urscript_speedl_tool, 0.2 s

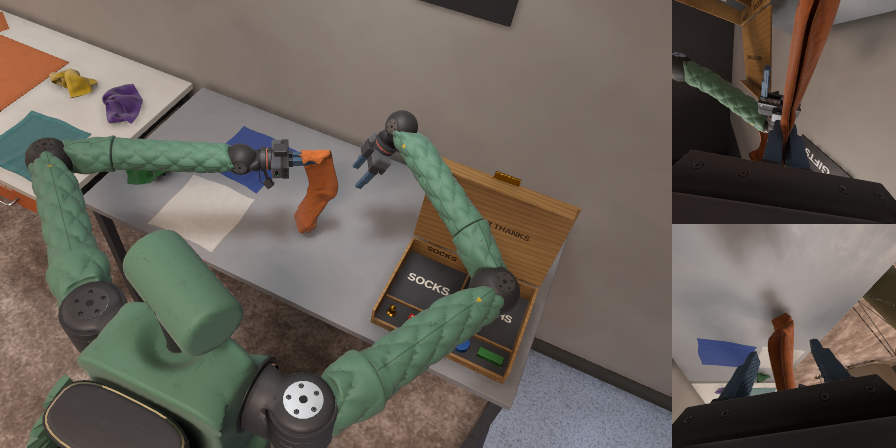R 112 1195 1157, -50 87 -4, 7 0 -100, 70. L -17 1135 1157, 100 1 6, -6 -2 100, 6. Base. Camera 2258, 3 78 63, 100 -4 0

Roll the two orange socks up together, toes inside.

speedl(in_tool([0.000, 0.000, 0.000, 0.00, 0.00, 0.00]), a=5) # right
rq_move(92) # right
speedl(in_tool([-0.010, -0.007, -0.002, 0.06, -0.03, -0.07]), a=5) # left
rq_move(242) # left
set_base([0.000, 0.000, 0.00])
